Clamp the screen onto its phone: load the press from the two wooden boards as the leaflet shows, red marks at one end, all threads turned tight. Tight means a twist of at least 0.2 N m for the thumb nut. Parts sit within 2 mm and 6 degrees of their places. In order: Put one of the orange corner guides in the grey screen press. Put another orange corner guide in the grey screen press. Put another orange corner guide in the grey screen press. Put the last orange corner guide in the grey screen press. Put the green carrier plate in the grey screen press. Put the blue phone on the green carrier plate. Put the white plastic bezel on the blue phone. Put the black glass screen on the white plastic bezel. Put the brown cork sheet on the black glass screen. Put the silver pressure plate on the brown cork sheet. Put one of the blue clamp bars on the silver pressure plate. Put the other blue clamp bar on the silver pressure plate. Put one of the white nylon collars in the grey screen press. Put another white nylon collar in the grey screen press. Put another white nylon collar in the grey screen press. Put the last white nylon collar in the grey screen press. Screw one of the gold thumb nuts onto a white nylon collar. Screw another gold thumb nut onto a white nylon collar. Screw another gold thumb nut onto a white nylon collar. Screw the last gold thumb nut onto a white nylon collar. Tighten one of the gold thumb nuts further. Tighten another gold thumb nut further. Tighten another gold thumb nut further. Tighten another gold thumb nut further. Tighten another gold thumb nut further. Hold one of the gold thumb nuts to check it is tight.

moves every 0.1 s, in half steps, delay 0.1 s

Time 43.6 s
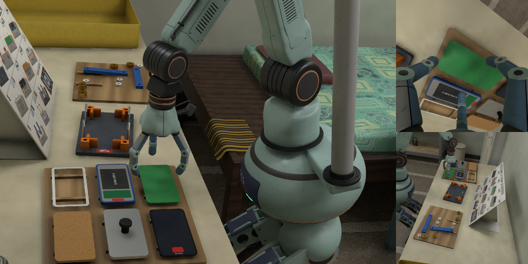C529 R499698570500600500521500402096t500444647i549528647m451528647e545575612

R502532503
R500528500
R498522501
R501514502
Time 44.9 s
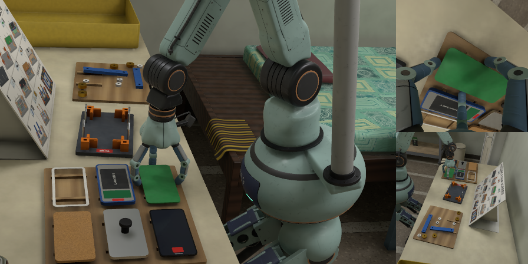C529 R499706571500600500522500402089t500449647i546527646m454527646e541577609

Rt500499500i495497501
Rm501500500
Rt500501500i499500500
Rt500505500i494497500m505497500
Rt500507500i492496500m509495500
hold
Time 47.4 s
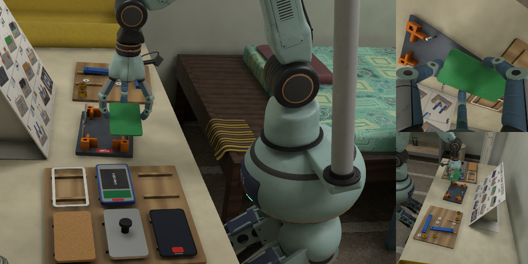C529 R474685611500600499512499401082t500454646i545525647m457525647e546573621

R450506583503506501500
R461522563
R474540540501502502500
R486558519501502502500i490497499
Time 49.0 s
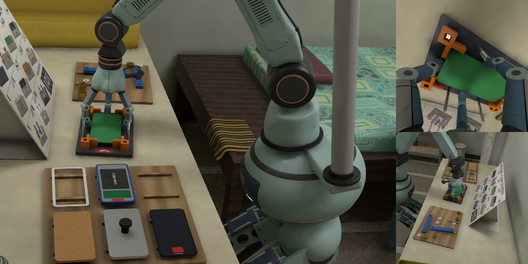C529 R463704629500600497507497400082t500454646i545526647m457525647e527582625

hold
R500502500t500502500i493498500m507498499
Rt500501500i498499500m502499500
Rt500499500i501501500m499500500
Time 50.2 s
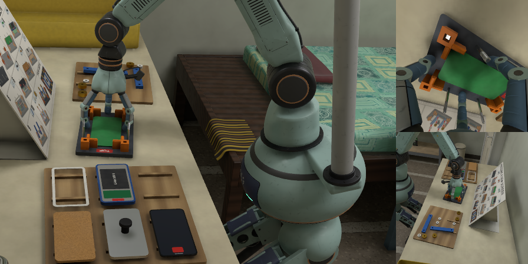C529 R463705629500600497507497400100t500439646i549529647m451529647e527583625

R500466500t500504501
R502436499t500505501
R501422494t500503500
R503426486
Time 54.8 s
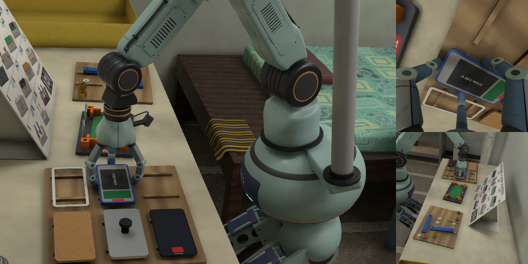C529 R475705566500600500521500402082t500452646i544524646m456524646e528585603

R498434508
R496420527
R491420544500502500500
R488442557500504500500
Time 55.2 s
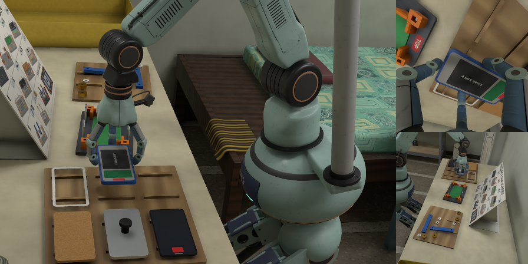C529 R474692570500600500521500402082t500452646i544524646m456524646e534581607

R487466567500504500500
R484486583502506499500
R483494599502506499500
R480498603500506500500
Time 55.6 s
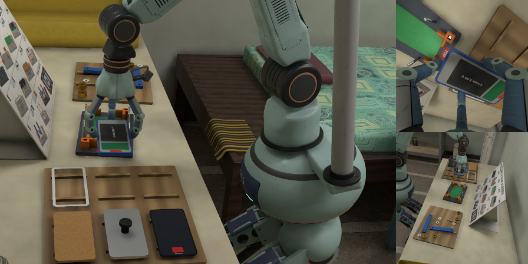C529 R471685586500600500517500401082t500452646i544524646m456524646e539577614

R480500606500506500500
R479498608503506501500
R480498603503506501500
R483502599502506499500
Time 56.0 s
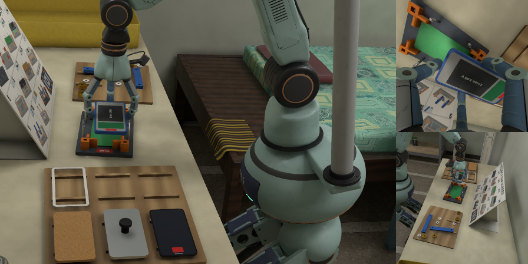C529 R467685609500600500512500401082t500452646i544524646m456524646e540576620

R484506591500506500500
R487520567501504502500
R490540543503504501500
R495556518
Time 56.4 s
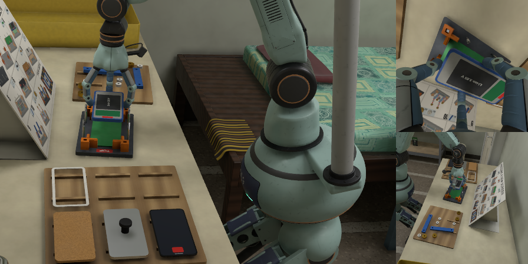C529 R464688626500600499509499400082t500452646i544524646m456524646e537577624

R499560506
R500538500
R500512500
R502500499
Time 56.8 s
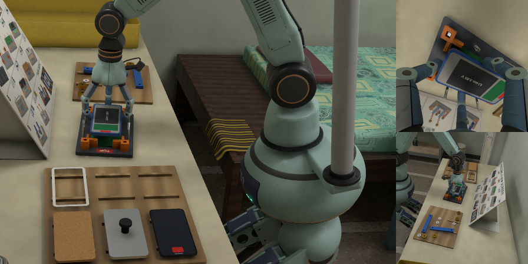C529 R463698628500600500508500400082t500452646i544525646m456524646e530580624

hold
Ri487496499
R500506500
R499512503
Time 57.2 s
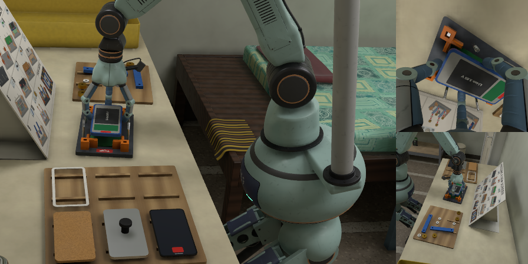C529 R464698628500600500508500400082t500452646i543525646m456524646e531580624

R499516503
R501516502
R502516499
R500518500
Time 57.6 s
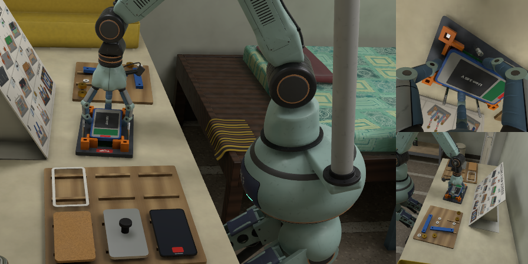C529 R464702628500600500508500400082t500453646i543525647m456524646e529581624

R500514500
R500510500
R500506500
hold
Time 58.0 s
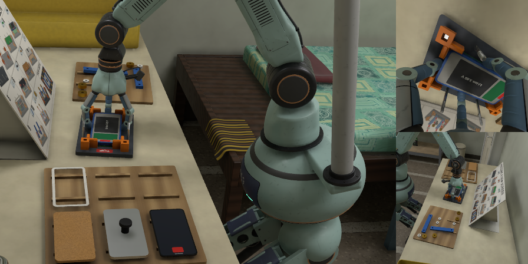C529 R464705628500600500508500400082t500453646i543525646m456524646e527582624

Ri488495499m513496499
hold
Rt500505499i491496499m510497499
Rt500502500i497499500m503499500
Rt500499500i501501500m499500500
Rt500497500i503502500m497501500
Rt500495500i504503500m496502500
Rt500492500i506504500m495504500
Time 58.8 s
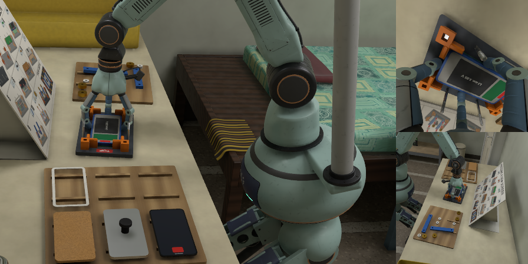C529 R464705628500600500508500400087t500450646i545526646m454525646e527583624

Ri507504500m496504500
Rt500497500i506503500m498503500
Rm501500500
R500500500
R500494500
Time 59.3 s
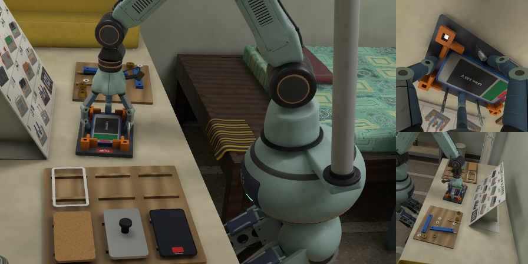C529 R464705628500600500508500400099t500444646i551530646m450529647e527583624

R500468500i500499500m501500500
R500438500i497498500
R499422496
R498424487
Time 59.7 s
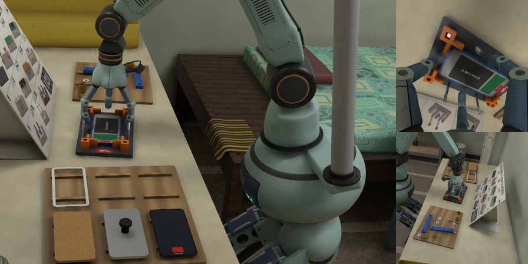C529 R464698628500600500508500400099t500444646i552529646m451528647e531580624

R494446466500498500500
R490474442500496500500
R482490413499494498500
R478498389499494498500
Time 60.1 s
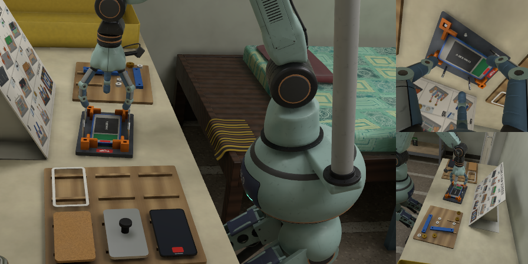C529 R462686621499600501509501400097t500444646i550528646m451528647e536577622

R477500373500494500500
R476500369498492501500
R476502369497492499500
R476506376497494499500
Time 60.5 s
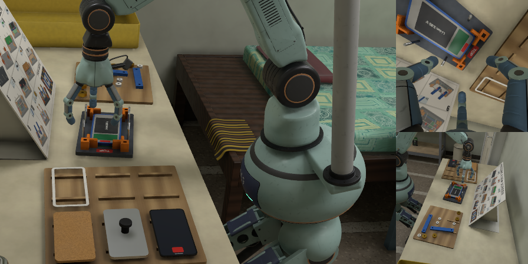C529 R457685594500600501515501401097t500444646i550528646m451528647e530581615

R477524380498494501500
R479542391498494501500
R485552414498494501500
R488552440
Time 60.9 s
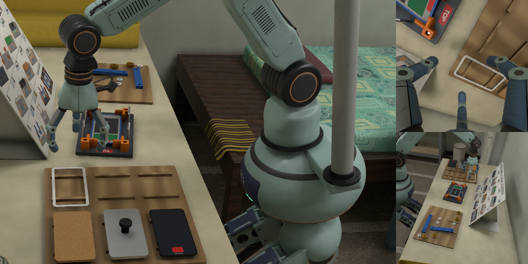C529 R452690568500600501519501402097t500444646i550528646m451528647e522590604

R493532471
R497512492
hold
hold
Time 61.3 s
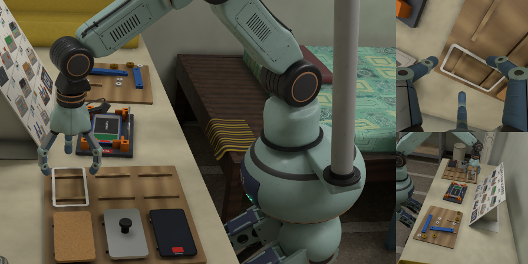C529 R451697560500600501521501402097t500444646i550528646m451528647e517595599

R500526500
R500550500
R500546500
R500528500
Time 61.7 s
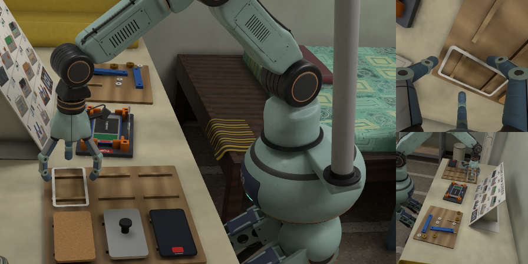C529 R451702560500600500521500402097t500444646i550528646m451528647e516597598

R500512500
hold
R500504500500498500500
Ri499500501
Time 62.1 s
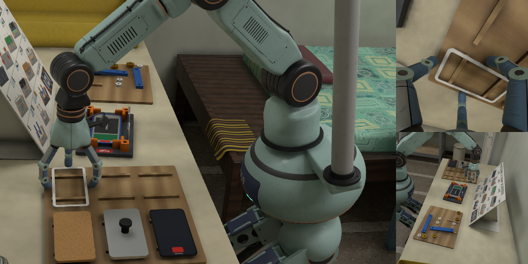C529 R451706560500600500521500402097t500444646i550528646m451528647e515598597

hold
Rt500504500i495497500m505498500
Ri495497500
Rm505497500
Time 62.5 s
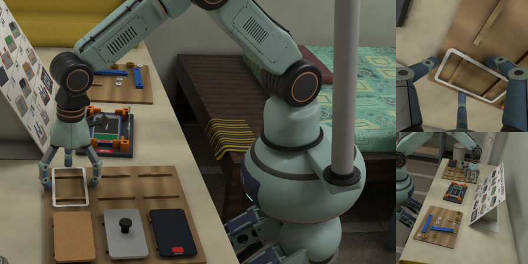C529 R451706560501600500521500402094t500446646i549528646m452528646e515598598

Rt500503500i495497500m505497500
Rt500503500
Rt500505500m505497500
Rt500505500i495497500
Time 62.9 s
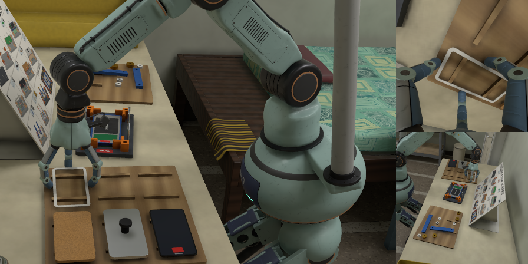C529 R451706560500600500522500402088t500450646i547527646m455526646e515598598

Rt500505500m505497500
Rt500501500i497498501m502499500
Rt500499500
hold
Rm503499500
Rt500501500m502499500
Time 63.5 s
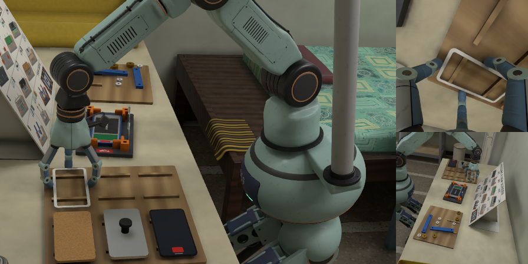C529 R451706560501600500521500402085t500452646i546527646m456525646e515598598

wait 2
R501472504
R502440511
R507424532501502502500
R511426555500504500500i498500500
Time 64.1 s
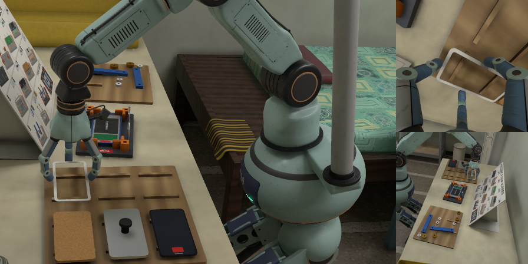C529 R451700561500600500522500402085t500452646i546526647m456525646e517595599

R514442578500506500500
R517460592500506500500
R519476603502506499500i498499500
R519488606502506499500
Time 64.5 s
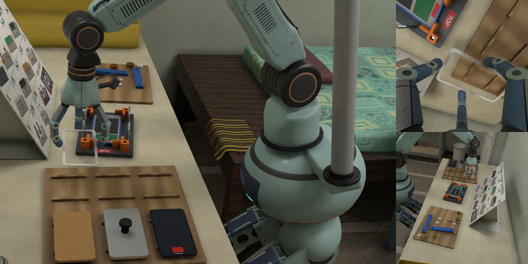C529 R454687577499600499518500402085t500452646i546526647m456525646e526585609

R518496604502506499500
R519500606502506499500
R520500607502506499500
R520500605502506499500
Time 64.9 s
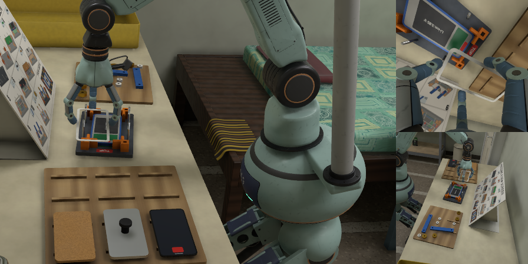C529 R458685600500600500513500401085t500452646i546526647m456525646e532580617

R518502601502504499500
R516506591502504499500
R512524567502504499500
R509542542
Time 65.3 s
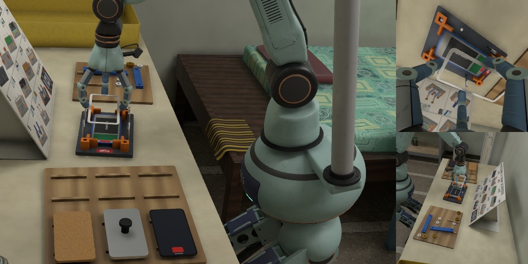C529 R462686622500600499509499400085t500452646i546526647m456525646e536577623

R503558519
R499562506
R500540500
hold
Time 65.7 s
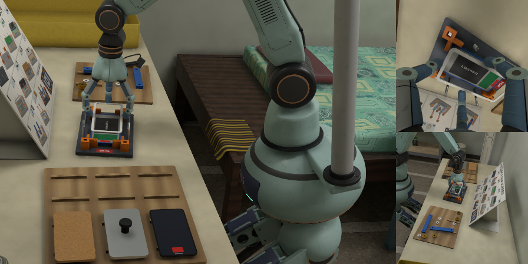C529 R464697628501600500508500400085t500452646i546526647m456525646e531580624

R502500499
hold
hold
R497504502501502502500
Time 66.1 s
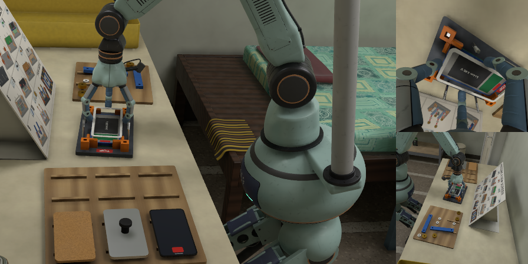C529 R464699628500600500508500400085t500452646i546526647m456525646e530580624

R496510505
R498518504
R500522500
R500520500
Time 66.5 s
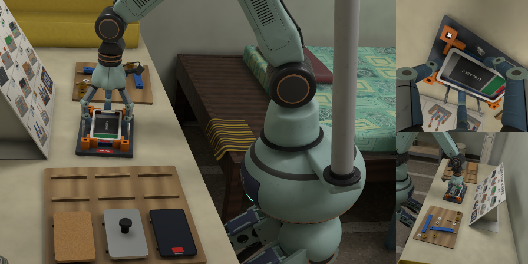C529 R463702628500600500508500400085t500452646i546526647m456525646e529581624

R500512500
R500506500
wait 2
Ri498500500
Ri499500500m501500500
Rt500499500i501501500m499501500
Rt500496500i503502500m497502500
Rt500494500i505503500m495503500
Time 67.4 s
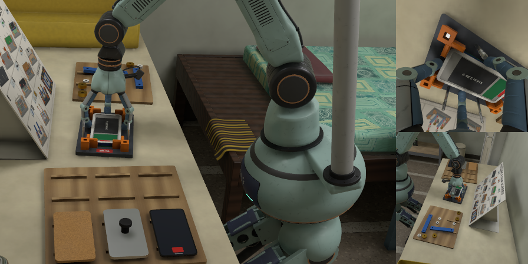C529 R463704628500600500508500400085t500452646i546526647m456525646e527582624

Rt500493500
Ri500501500
hold
hold
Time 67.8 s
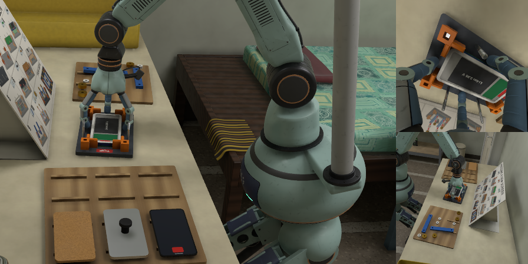C529 R463704628500600500508500400097t500444646i550529647m451528646e527582624

hold
R500494500
R500468500
R502440499
R502426496
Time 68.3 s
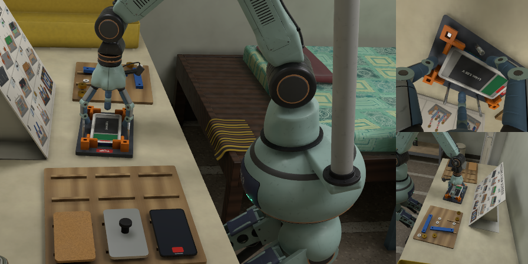C529 R463699628500600500508500400097t500444646i549529647m451528646e529581624

R505430489
R513448469499498498500
R525472447
R535488420500498500500
